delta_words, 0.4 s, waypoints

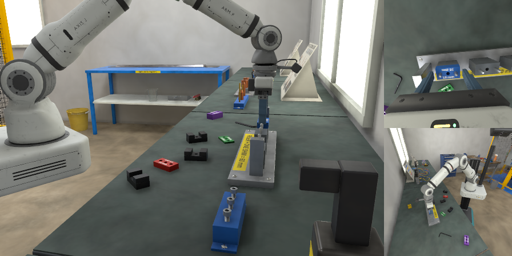R 204 237 951, 0 100 -1, -25 -1 -97, 71. Base. Camera 323, -1 27 96, 100 2 0

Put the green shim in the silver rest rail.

R left 14 up 56 away 5 ccw 4 open 5 B500500500
